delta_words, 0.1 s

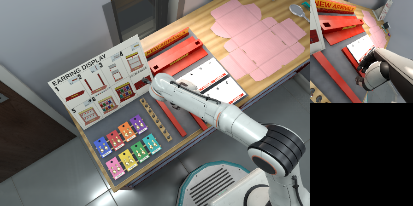R 127 1020 389, 8 96 -28, 68 15 71, 23, tips 22 46 175, 33 89 177, 9 91 177, -14 57 92, -30 56 83. Base. Camera 1096, 0 93 36, 100 0 0

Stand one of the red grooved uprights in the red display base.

R right 2 up 2 away 1 tipnear 9 ccw 8 open 3t499493502i500504501m500503501r500500502l500500502
